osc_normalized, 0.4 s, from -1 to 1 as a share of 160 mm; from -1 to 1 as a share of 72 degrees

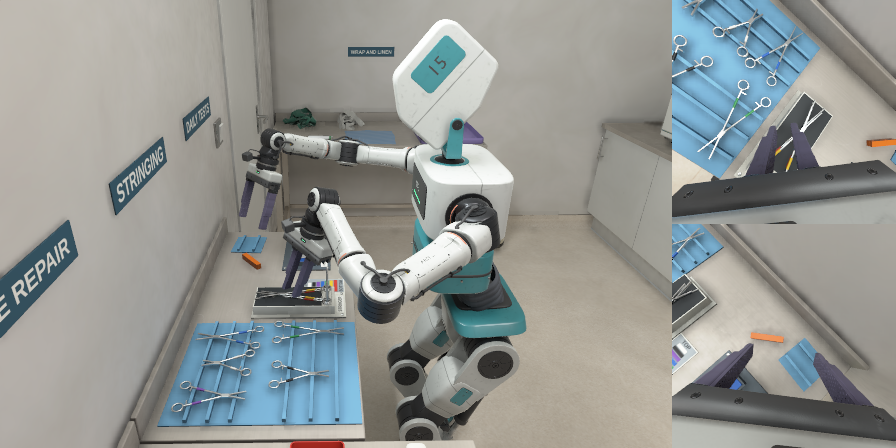R 632 -168 125, 28 23 -93, 62 -78 0, 112. L 486 170 85, 33 0 -95, 69 -68 24, 26. Base. Camera 387 1240 778, -1 -90 -43, -100 1 0

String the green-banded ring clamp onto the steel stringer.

[0.000, 0.000, 0.000, 0.000, 0.000, 0.000, -0.74, -0.150, 0.170, 0.006, -0.185, 0.004, 0.553, 0.59, 0.000, 0.000, 0.000]
